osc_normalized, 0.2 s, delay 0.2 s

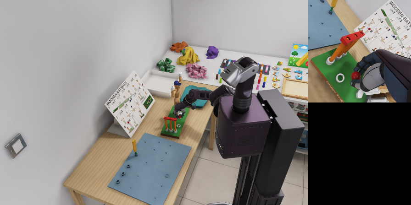R 209 -566 105, 1 1 -100, 99 -17 1, 16, tips 13 24 105, 20 53 105, 6 52 105, -9 35 50, -18 34 45. Base. Camera 392 758 1335, -1 -77 -63, -99 8 -8

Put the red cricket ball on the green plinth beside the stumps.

[0.008, 0.000, -0.015, 0.000, 0.000, 0.000, 0.95, 0.000, 0.000, 0.000, 0.000, 0.000, 0.000, 0.000, 0.000, 0.000, 0.000, 0.000, 0.000, 0.000, 0.000, 0.000, 0.000, 0.000, 0.000]
